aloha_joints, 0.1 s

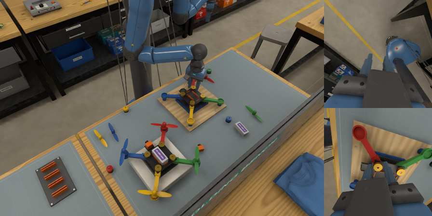R joints -11 -23 127 0 -104 -75, 288 -177 883, 0 0 -100, 100 -7 0, 33. L joints 67 -9 121 0 -112 -57, 191 480 910, 0 0 -100, 18 -98 0, 33. Torso joints 748. Base. Camera 437 -993 1720, -23 58 -78, 93 38 0
[1.174, -0.160, 2.117, -0.001, -1.958, -0.995, 0.35, -0.184, -0.395, 2.218, 0.001, -1.821, -1.313, 0.36, 0.748, 0.000, 0.000, 0.000]

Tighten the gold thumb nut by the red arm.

[1.174, -0.160, 2.117, -0.001, -1.958, -0.995, 0.35, -0.183, -0.394, 2.220, 0.002, -1.825, -1.767, 0.36, 0.748, 0.000, 0.000, 0.000]
